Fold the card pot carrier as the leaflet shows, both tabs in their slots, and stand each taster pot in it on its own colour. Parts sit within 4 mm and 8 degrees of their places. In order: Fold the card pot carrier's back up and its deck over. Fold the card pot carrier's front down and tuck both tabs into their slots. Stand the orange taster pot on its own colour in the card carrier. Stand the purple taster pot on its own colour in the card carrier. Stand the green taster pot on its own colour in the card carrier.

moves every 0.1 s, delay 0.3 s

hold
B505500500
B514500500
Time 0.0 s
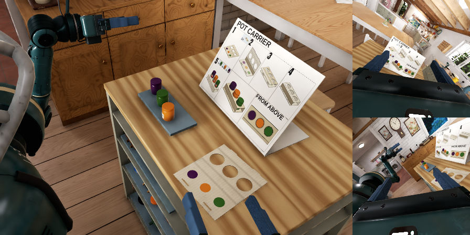C542 R520606323475507597590539520110e496665250 L473591449590508542542461418110e396656427

B522500500
B519500500
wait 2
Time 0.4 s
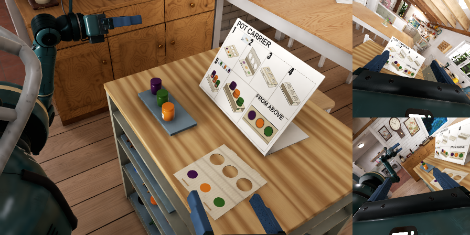C542 R524606324475507597590538520110e499665251 L477591450590507542542461418110e399656428

hold
hold
hold
hold
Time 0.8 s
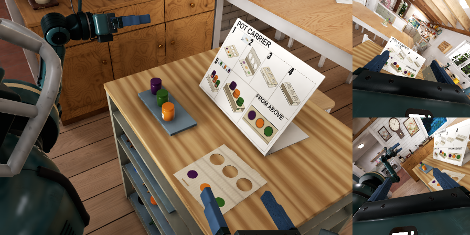C542 R527606325475507597590538521110e503665253 L480591451590507542542461418110e404656430

R500507505499499498460 L519502499501501498495
R500514510499497497460 L540504497502502497500
R501518514498496497460 L551509494502503496500
R500520515498496496460 L554514490503504495500e517506499
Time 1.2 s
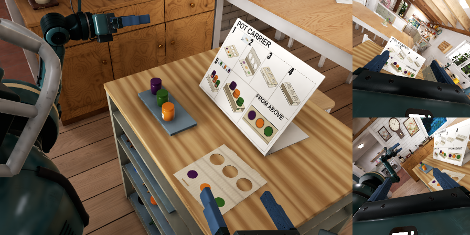C542 R527606325475507597590538521110e503665252 L481591451590507542542461418110e403656429

R500521515498496495460 L554520486505506494500e520513492
R501522516498496495465 L553524483506508494500e518516488
R500521516498496495500 L549529481507510495500e514517486
R500521515498496495500 L546533480508512495500
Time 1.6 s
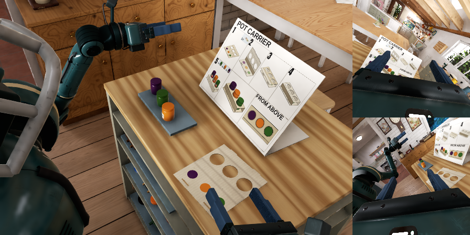C542 R527615331470511595591534525077e502666255 L504596448593500538535462414105e408656431

R500521515498496495500 L544538478509515496500
R501521516498496496500 L540540476511517497500e489482516
R501519515498497496500 L532538477512519498500e485459533
R500518513498497496500 L525536479512520500500e491445539
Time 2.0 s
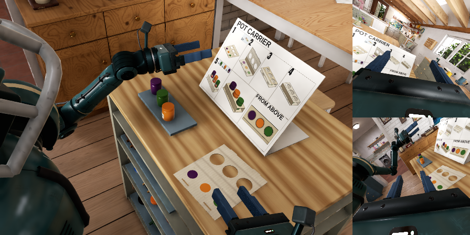C542 R528624338465517592591527530046e501667258 L526609439597489521517471406105e414663426

R500516511498497496500 L518531483511518502500
R501514510498497497500 L512525487510515504500
R500512509499498497500 L508521490509513505500e510454520
R500512509499498497500 L507520492509512506500e513465513
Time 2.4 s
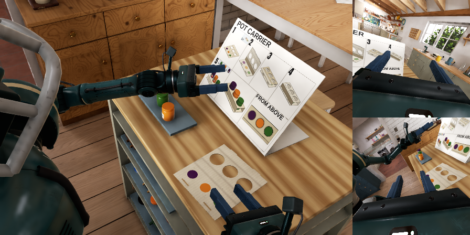C542 R528633345461521590591523534046e501668261 L539625428599487491489488401105e411648436

R500514510498497497500 L506522491510513508500e515469510
R501514510498497497500 L505522491510513509500e516475507
R501516511499497497500 L505524490510514511500e518481504
R501518513499497496500 L506529488512516514500e523484502
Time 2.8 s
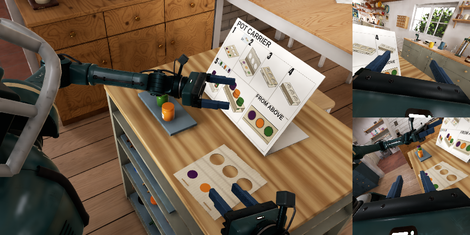C542 R528638349459525588591519537046e501667263 L543635423595497470470501405105e415629446

R500520515498496495500 L506532487514516517500
R501521515497496495500 L505533487514514520500
R501521515498496495500 L503533487514513521500
R501521515498496495500 L502532487514512521500
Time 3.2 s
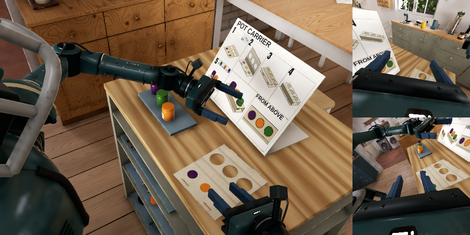C542 R528646354456530585590515542046e501667266 L546646419585520451448509415105e424621448

R501521515498496496500 L501531486515510521500
R500521516498496496500e500497514 L500530486516509522500
R500521515498497495500 L499528487516508522500
R501521515498496495500 L497526488516507521500
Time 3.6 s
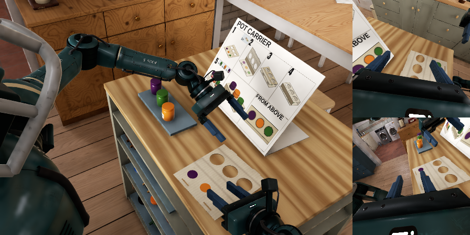C542 R529656362452536580587510548046e503665271 L547662412559559445429506430105e441611445

R502521515498496495500 L495524489518506521500
R501521516498496495500 L495520491519505520500e538479476
R501521515498497495500 L495516493520504519500e536480473
R501521515498497495500 L494511496521503518500
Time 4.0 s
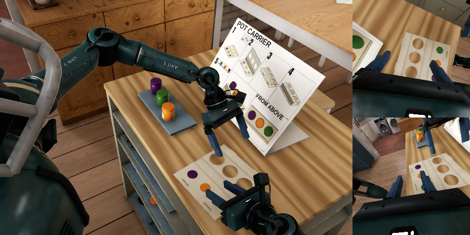C542 R529665368450541576585506552046e504664276 L546672408534583456422499438105e453606441

R501520514498496496500 L494507498520502516500
R501515511498497497500 L496503500517501511500
R501510507498498497500 L498500501512500507500
R500504503
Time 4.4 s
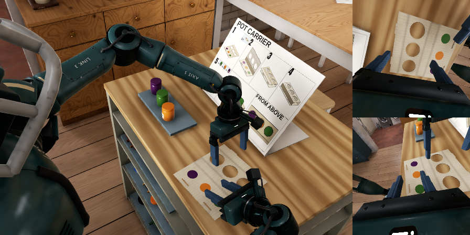C542 R530675376449548571582501558046e505660283 L543678405503599487419495441105e472597426

L500500500501500501500
hold
hold
hold
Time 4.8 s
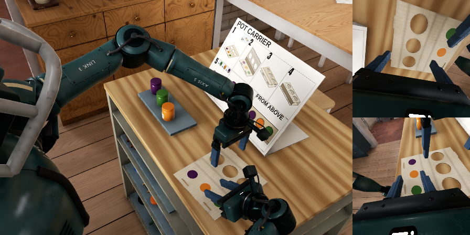C542 R530678378449550570580500559046e506658285 L543678406497600498420496441105e476595422

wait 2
R496508508 L503509501
R492515516500501500500 L507518502500501500500
R489517519 L508522502
R490517517 L508519501
R493515511 L504515500
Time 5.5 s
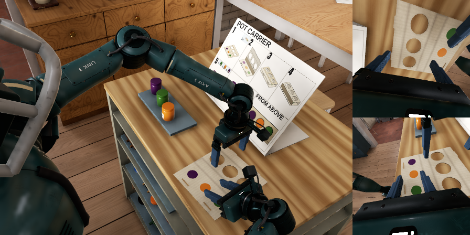C542 R529679379449550570581500559046e505658286 L543679406497600498420496441105e477596421

R496514505 L501511500
R498514502 L500508500
R499516499 L500506499
R500517497 L500505500
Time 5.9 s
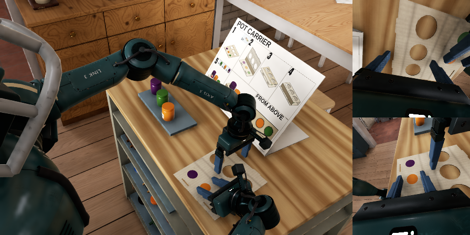C542 R525686386449550570581500559046e503658291 L546688406497600498419496441105e480603419

R500517497
hold
hold
L495502498
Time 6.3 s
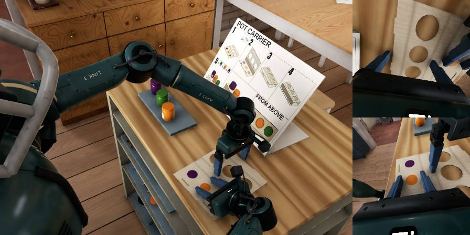C542 R525687387449548571581499559046e502658292 L546690406498600498419497441105e480604418

L492501495
L494496496e494497506
L497493498e496500505
L501498501
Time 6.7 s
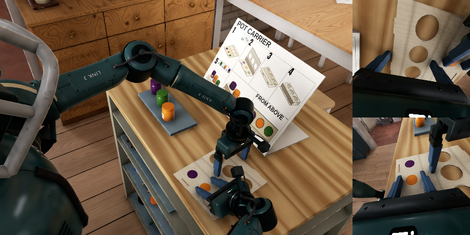C542 R525687387448547572581499559046e502658292 L545690405498600499419498441105e479603419

L503506503
L500506500
L496502497
L496497497
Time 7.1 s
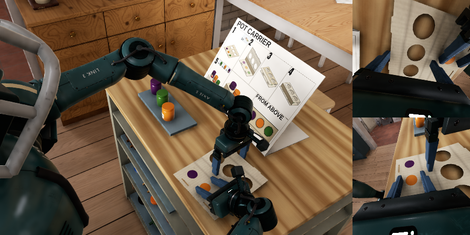C542 R525687387449547572581499559046e502658292 L545688405498600498419497441105e478603420

L496494497
L495488497
L494482496
L493479495
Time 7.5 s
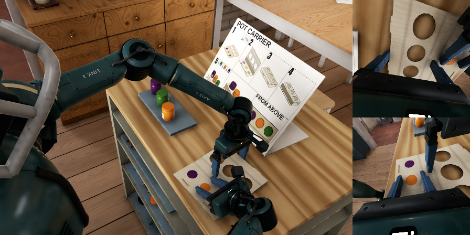C542 R525687387448547572581499559046e502658292 L545688405498600499419498441106e478603421

L491479494499501502500
L490480493
L488481492
L487481490
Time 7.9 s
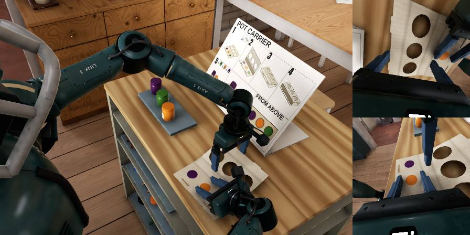C542 R525687387448547572581499559046e502658292 L543679404499600499419498441106e475597423

L486482490
L491489494
hold
hold
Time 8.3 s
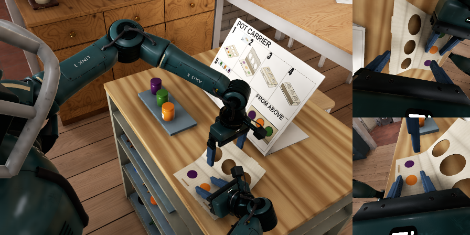C542 R525687387449547572581499559046e502658292 L539671401498600499419498442105e472592425

hold
hold
hold
hold
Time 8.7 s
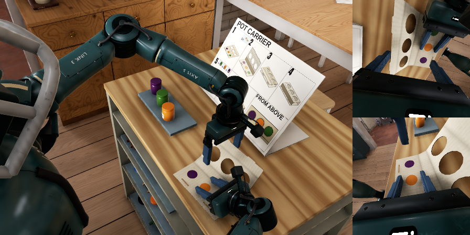C542 R525687387449547572581499559046e502658292 L536668399497600498419497442105e471590426

R507517486 L495496497
R516517474 L489491492500500500500
R522517465 L481488486502500497500
R525518462e506502483 L474488482505500494500e483477506
R521518467 L471493479508500490500
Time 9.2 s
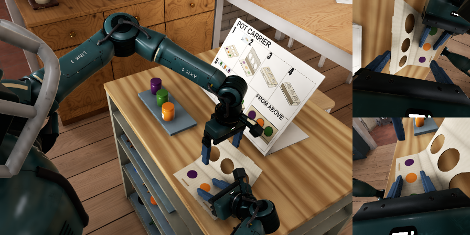C542 R527687384448547572581499559046e503658291 L535667398497600498419497442105e470590426

R514518475 L473500481509499489487e486485505
R507518485 L487508493504500493500
L503514507500500499473
L509519513498500504500
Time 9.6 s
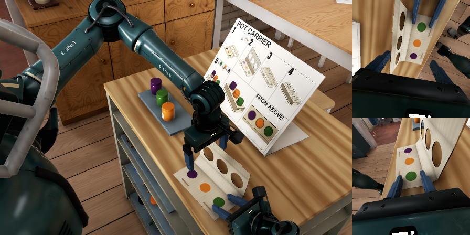C542 R536687371449547572581499559046e506658284 L523663390510599508419512442105e464581429

L508518511497500505460
R500517497 L500513505497500504468
L492509499497500505466
L486506495496500507500
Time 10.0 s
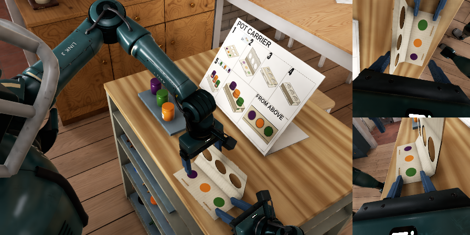C542 R537687369448547572581499559046e507658283 L523668392511599508419514442092e463583430

L484504492494500508500
L483507489494499509500
L483512488494499509500
L486517489495500507500
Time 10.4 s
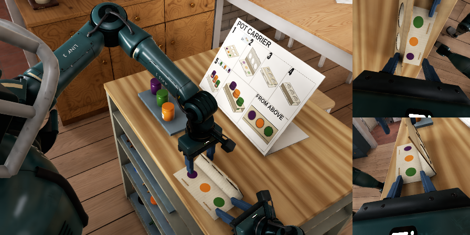C542 R537687369449547572581499559046e507658283 L520671391504600503418505442056e463586431

L490520492
L494519496
L498515498499500501500
L500509500
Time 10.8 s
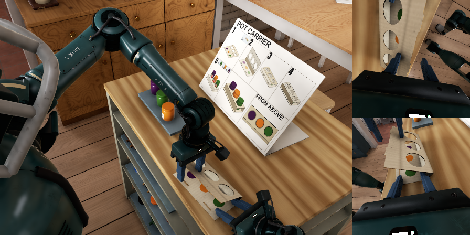C542 R537687369449547572581499559046e507658283 L513676386494600496419492442053e463589432

hold
hold
hold
hold
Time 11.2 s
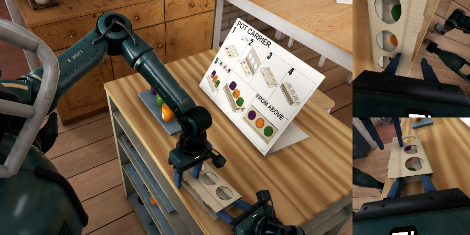C542 R537687369449547572581499559046e507658283 L511681385493600495419491442053e464592432

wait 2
L504499503497500505479
L506496504494500509500
L506497504492500510500
L505499502492500510500e507507496
L510500500
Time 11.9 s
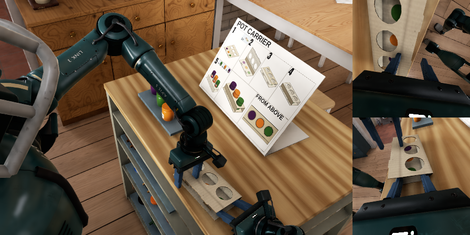C542 R537687369448547572581499559046e507658283 L512680386488599492420486442046e465594432

L516501497499500502500
L520502496
L521503496
L517504497
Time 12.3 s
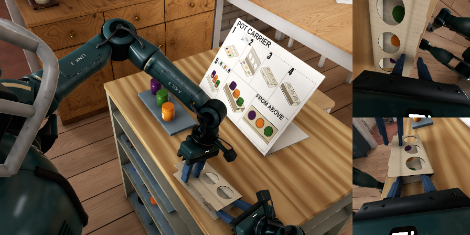C542 R537687369449547572581499559046e507658283 L514679386478596484422472444032e468595430

L511504498
L505506498
L501507499500500499500
L497508498502500497500
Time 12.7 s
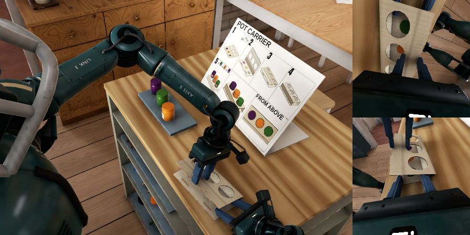C542 R537687369448547571581499559046e507658283 L522679385477596484422472444032e473597425

L493508496504500495500
L490509493504500494500
R502517496496500498500 L488509492504500495500
R502517496 L487509491504500495500
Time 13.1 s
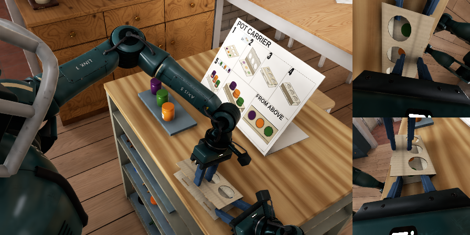C542 R537687369448547571581499559046e507658283 L522680384480597486421475443033e473597426

L488508492503501496500
L494502496502500497500
hold
hold
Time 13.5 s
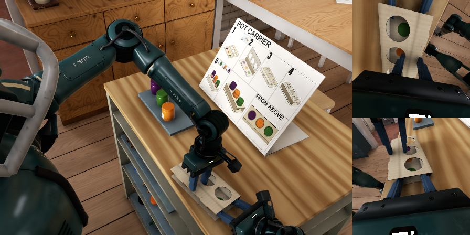C542 R537687369448546572580499559046e507658283 L518683381491599494419489442033e471593427

hold
hold
hold
hold
R499517497496498498500 L499506499497498504495
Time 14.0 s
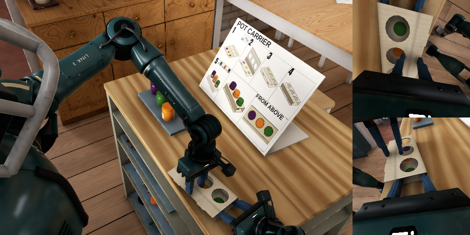C542 R537687369448547571581499559046e507657283 L517683380493600495419492442033e471593427

R498517497496496498500 L497510497495495507491
L497512497494496508500
L497515497493499509494
R499517497496499499500 L498514499
L499510500498500503500
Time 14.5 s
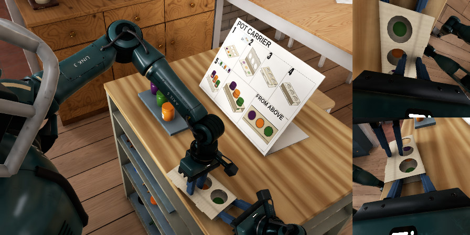C542 R537687369446547570579499562046e508656284 L517684380488599490422485439025e471595427

L500504500499500502496
L501500501501501500490
L502498502505501494490e499488499
L502497502509500489492
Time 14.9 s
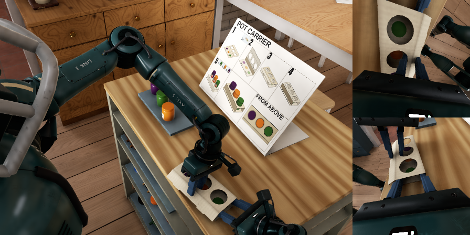C542 R537687369445546570578499562046e508656285 L517686380481597485424476439021e472598427

L502499502510500488500e497487500
L502503502509501489500e497497502
L502508502506501492500
L502513502
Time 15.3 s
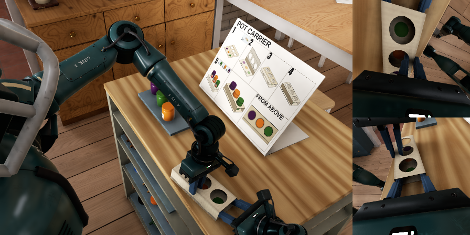C542 R537687369445546569578499563046e508655285 L517685380491599493423489438013e472595426

L502514502
hold
hold
L501505502500499500500
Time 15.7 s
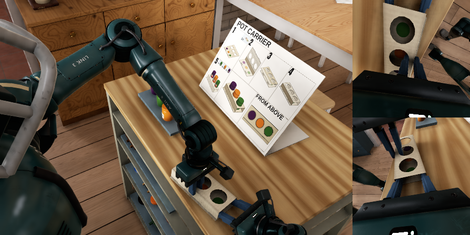C542 R537687369445547569578499563046e508655285 L517685380500600500422500438014e471594427

L501497502500497500500
L502495502
L501496501500499499492
hold
hold
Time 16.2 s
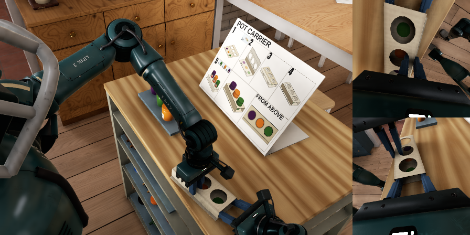C542 R537687369445547569578499563046e508656285 L518685380499600500423499436013e471594427

hold
hold
hold
L501500501
L501502501
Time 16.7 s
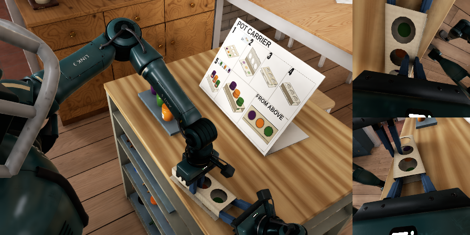C542 R537687369445547569578499563046e508656285 L518684380500600499423499436013e471593427

L501506501
L501510501
L501509501
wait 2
R502514496496500498490 L501505501500499501500
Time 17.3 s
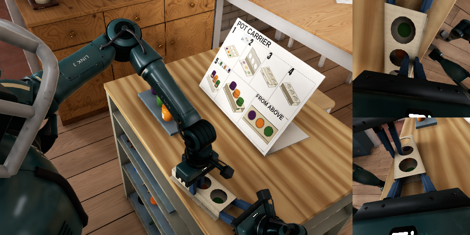C542 R537687369445547569578499563046e508655285 L518686380501600500423500436013e471594427

R506510493 L500504501
R511505488 L500504500500499500504
R514500483 L500504500500499500517
R520490477 L500503500
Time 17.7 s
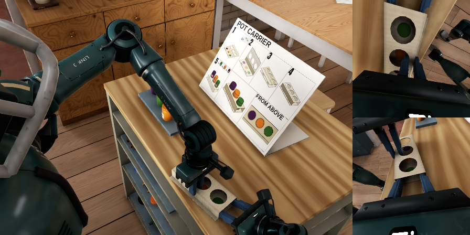C542 R538687368445548569578499563036e509655285 L517686380500600500423500436013e471594427

R522480475 L500498500500499500500
R518477479 L500495500
R514480485 L500492500
R508488492 L500480500
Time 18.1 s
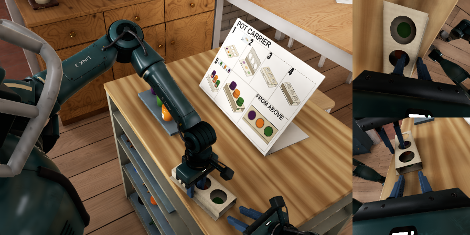C542 R544685360446550568578500563036e511654281 L517686380500600500424500435030e471594427

R502496497 L500469502500499500528
L496474511499495498500
L493484523498491495500
L490488534497489494500e462495525
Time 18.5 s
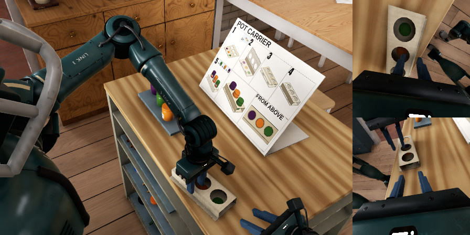C542 R549677355446550567578500563036e515650278 L517680380500600500424500434031e470592428

L488487541497488494500e454503528
L486489543497488494500e449513528
L485492545497488494500
L486495546497488494500
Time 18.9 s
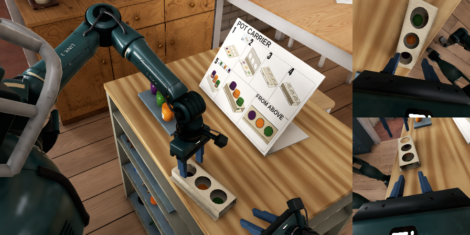C542 R549677355446550567578500563036e515650278 L514671392508600497434503425058e458588435

L486497545498488494500
L486499545498488494500
L486500546497488495500
L487500547497488495500
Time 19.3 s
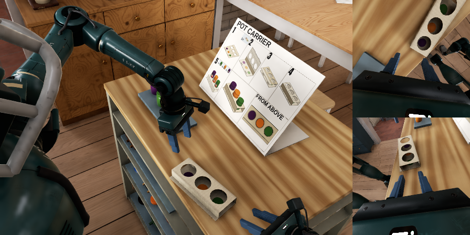C542 R549677355446550567578500563036e515650278 L507668414520598495452505412058e429595447

L486500546498488494500
L486500546498488494500
L486500546497488494500
L487500543497488494500
